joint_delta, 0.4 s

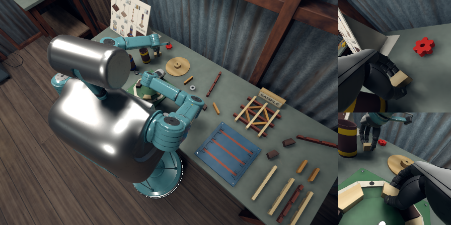R joints 53 2 -82 94 7 -87 106, 443 105 43, 11 33 -94, 97 -26 2, 23, tips 16 28 124, 22 66 125, 5 66 125. L joints 82 13 -107 44 55 -65 96, 658 238 24, 1 -1 -100, -67 -74 0, 41, tips 15 -19 124, 22 -74 126, 4 -74 125. Torso joints 362. Base. Camera -102 -403 967, 35 31 -88, 48 -87 -12

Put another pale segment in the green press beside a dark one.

R500500500499501500500502t500499500i500501500m500501500 L500500500499500500500487t500494500i500509500m500508500 B500500500
